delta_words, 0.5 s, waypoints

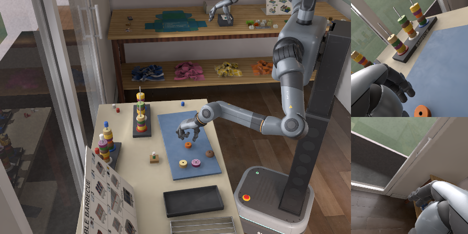R 254 728 1923, 0 100 0, -89 0 46, 96, tips 17 -13 122, 29 106 123, 6 107 125, -18 107 121. L 53 1052 1250, -1 100 1, 93 1 -38, 37, tips 17 -20 124, 26 -73 125, 6 -74 124, -13 -40 67. Base. Camera 1121, -1 60 80, 100 1 0

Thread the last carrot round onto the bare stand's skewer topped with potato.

R right 0 L down 36 near 1 tipaway 0 close 7t500495500i499504500m500504500r500500500 B500500500
